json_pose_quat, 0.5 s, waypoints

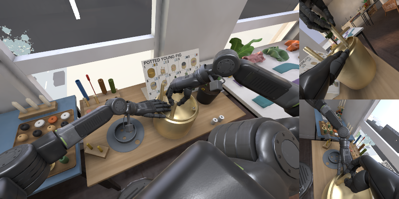R 252 -343 282, -6 12 -99, 85 52 2, 11, tips 14 34 123, 24 60 125, 6 61 125, -10 43 56, -22 42 51. L 325 -283 126, -8 -28 -96, 28 91 -29, 30, tips 56 -104 74, 27 -143 97, 4 -154 101, -18 -145 97, -40 -123 85. Base. Head -38 48. Camera 65 -51 680, 51 -41 -76, -62 -79 2
{"right": {"position": [0.252, -0.343, 0.282], "rotation": [0.054, -0.487, -0.871, -0.040], "gripper": 0.011, "thumb": [0.014, 0.034, 0.123], "index": [0.024, 0.060, 0.125], "middle": [0.006, 0.061, 0.125], "ring": [-0.010, 0.043, 0.056], "little": [-0.022, 0.042, 0.051]}, "left": {"position": [0.325, -0.283, 0.126], "rotation": [0.017, -0.146, -0.978, 0.146], "gripper": 0.030, "thumb": [0.056, -0.104, 0.074], "index": [0.027, -0.143, 0.097], "middle": [0.004, -0.154, 0.101], "ring": [-0.018, -0.145, 0.097], "little": [-0.040, -0.123, 0.085]}, "base": [0.000, 0.000, 0.000], "head": [-0.663, 0.837]}

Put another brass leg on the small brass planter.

{"right": {"position": [0.252, -0.343, 0.277], "rotation": [0.021, -0.161, -0.985, 0.064], "gripper": 0.024, "thumb": [0.015, 0.027, 0.125], "index": [0.024, 0.068, 0.125], "middle": [0.006, 0.068, 0.125], "ring": [-0.010, 0.041, 0.059], "little": [-0.022, 0.041, 0.052]}, "left": {"position": [0.325, -0.279, 0.116], "rotation": [0.018, -0.148, -0.982, 0.120], "gripper": 0.015, "thumb": [0.055, -0.104, 0.074], "index": [0.028, -0.140, 0.100], "middle": [0.004, -0.141, 0.113], "ring": [-0.018, -0.143, 0.099], "little": [-0.040, -0.121, 0.087]}}
